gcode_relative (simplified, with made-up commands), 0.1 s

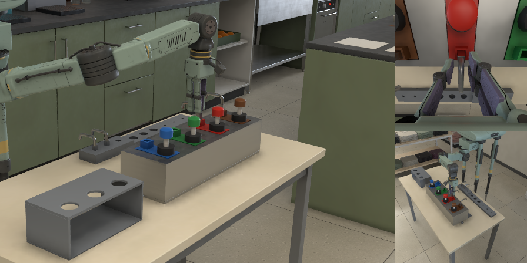R 660 438 179, 0 0 -100, 0 -100 0, 26. Base. Camera 1716 -1182 753, -52 79 -32, 83 56 5

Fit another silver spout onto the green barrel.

G91 G1 X-6.8 Y-4.1 Z12.3 A0.0 B0.0 C0.0 S29.7
